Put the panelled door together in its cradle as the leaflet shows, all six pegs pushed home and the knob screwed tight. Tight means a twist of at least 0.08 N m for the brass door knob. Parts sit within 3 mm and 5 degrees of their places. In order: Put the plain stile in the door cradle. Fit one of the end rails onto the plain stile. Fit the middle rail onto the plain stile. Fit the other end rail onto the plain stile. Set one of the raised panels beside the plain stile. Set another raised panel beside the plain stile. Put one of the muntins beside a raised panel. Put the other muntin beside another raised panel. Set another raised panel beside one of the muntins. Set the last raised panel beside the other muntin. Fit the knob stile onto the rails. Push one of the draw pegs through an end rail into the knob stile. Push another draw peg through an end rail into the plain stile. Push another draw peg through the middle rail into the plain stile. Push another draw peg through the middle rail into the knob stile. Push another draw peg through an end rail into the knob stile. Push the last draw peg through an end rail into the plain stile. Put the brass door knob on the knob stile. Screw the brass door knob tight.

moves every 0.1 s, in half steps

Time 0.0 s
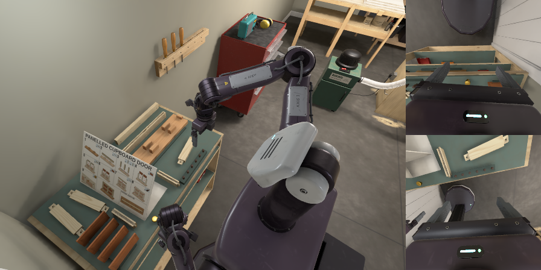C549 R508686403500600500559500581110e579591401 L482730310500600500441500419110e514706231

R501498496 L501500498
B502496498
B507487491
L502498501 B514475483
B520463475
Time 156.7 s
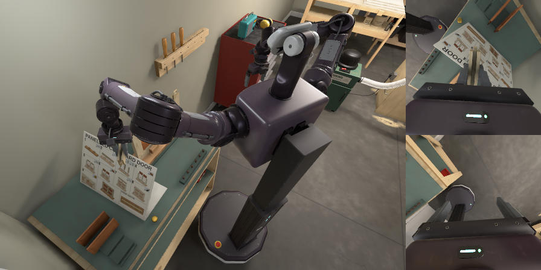C549 R584685509500600500587500550110e648591479 L428677374500599489401499489021e479584330

L510476602500532500500
L511492606500532500500
L511502606500534500500
L511508606499534502500
L512514604499534502500
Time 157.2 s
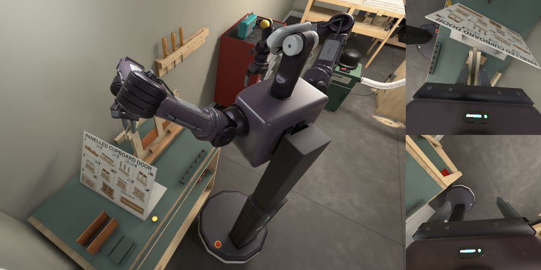C549 R584685509500600500587500550110e648591479 L430677404496599488402499521021e468582348

L510522604500534500500e468508589
L510526602500532500500e464520588
L510528594500530500500e472522584
L508524581499528502500e480520577
L505516553499518502500e486518554
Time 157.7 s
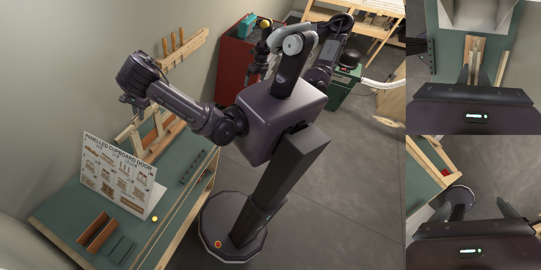C549 R584685509500600500587500550110e648591478 L432685430493599487412500548021e461586370

L505508526500510500500e492514531
L504502507
hold
L501496498
hold
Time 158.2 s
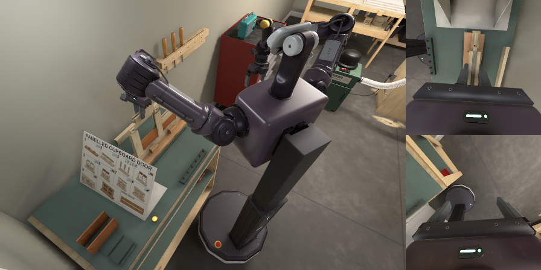C549 R584685509500600500587500550110e649591478 L433685432493599488414500550021e460588374

hold
hold
hold
hold
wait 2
L499498496
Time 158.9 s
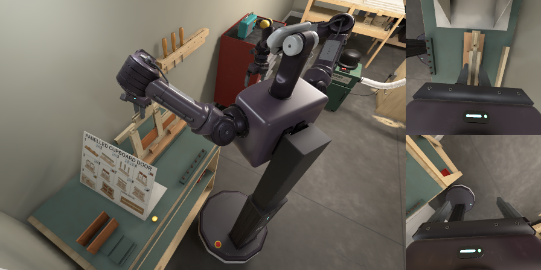C549 R584685509500600500587500550110e648591478 L433685432493599488413500550021e460588374

hold
hold
hold
L501510498
L501520498
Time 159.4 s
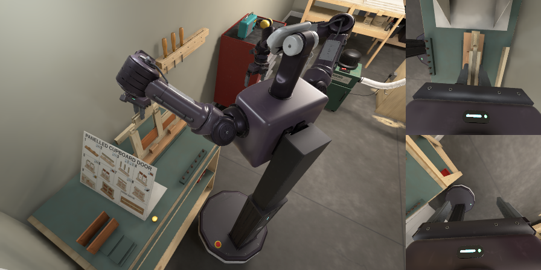C549 R584685509500600500587500550110e648591478 L432687432493599488414500550021e460588374

L501530496502500501500
L501536498
L501536498
L501528498
L502522499
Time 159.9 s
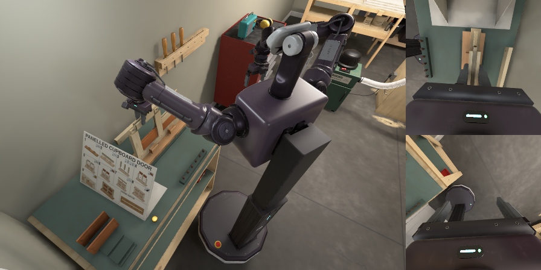C549 R584685509500600500587500550110e648591478 L432696432493599488414500550021e457592375

L503516497
L503510497
L502506499
hold
L501498498
hold
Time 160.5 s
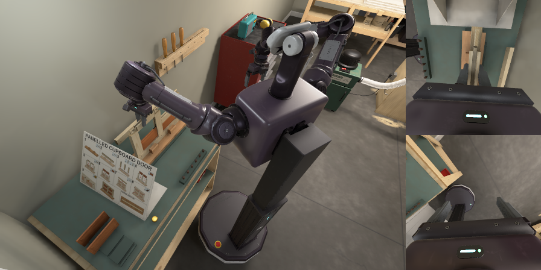C549 R584685509500600500587500550110e648591478 L432699432493599488414500550021e456593376

hold
L502514499
L502532499
L501550496
L501562498
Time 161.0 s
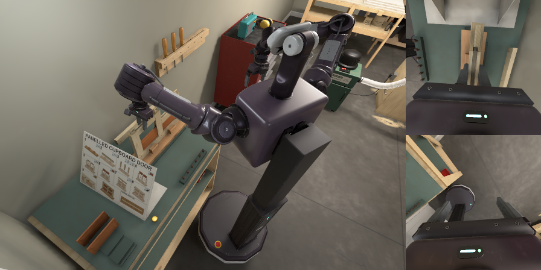C549 R584685509500600500587500550110e648591478 L432707432493599488413500550021e455596378

L502566499
L502562499
L502550499
L502536499
L502524499
